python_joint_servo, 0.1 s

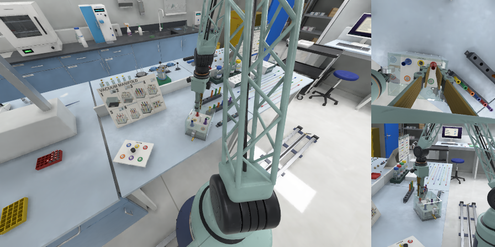R joints 27 27 125 0 28 119, 567 -270 150, 0 0 -100, 56 -83 0, 22. Torso joints 159. Base. Head -33 48. Camera 47 168 727, 57 -36 -74, -54 -84 0
arm.servo_j([0.466, 0.479, 2.174, -0.002, 0.486, 2.085])
arm.gripper.move(0.022)
torso.move(0.159)
base.move(0.000, 0.000, 0.000)
head.move(-0.568, 0.835)

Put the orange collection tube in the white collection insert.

arm.servo_j([0.475, 0.447, 2.136, -0.001, 0.557, 2.075])
arm.gripper.move(0.030)
